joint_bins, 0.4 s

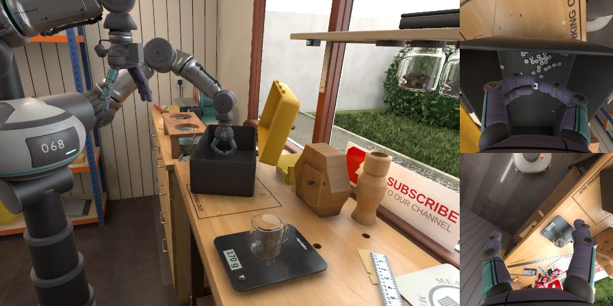R joints 143 -12 56 41 155 106 135, 324 23 357, 0 0 -100, 0 100 0, 83, tips 0 -50 96, 8 49 97, -8 49 97. L joints 144 32 -14 86 -20 -51 3, 334 381 127, 0 0 -100, -94 -35 0, 3, tips 0 7 84, 8 -6 84, -8 -8 85. Torso joints 390. Camera 722 -346 462, -42 83 -37, 89 46 3

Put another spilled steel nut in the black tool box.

128 128 128 128 128 128 128 255 128 128 128 128 128 128 128 128 128 119 136 126 126 126 138 123 6 128 129 129 128 128 128 128 128 129 128
